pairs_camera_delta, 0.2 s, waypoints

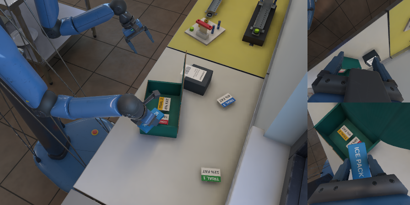R -14 63 1083, 31 25 92, 74 54 -40, 54. L -52 -285 1324, 48 64 61, 84 -53 -10, 89. Base. Camera 1900, 0 -59 -81

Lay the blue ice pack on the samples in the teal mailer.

R: position x=+22 y=-36 z=+28 rotation rx=-0.5 ry=-7.7 rz=-10.5 grip=-5 | L: position x=+0 y=+0 z=+0 | base forward=+0 left=+0 turn_left=+0.0
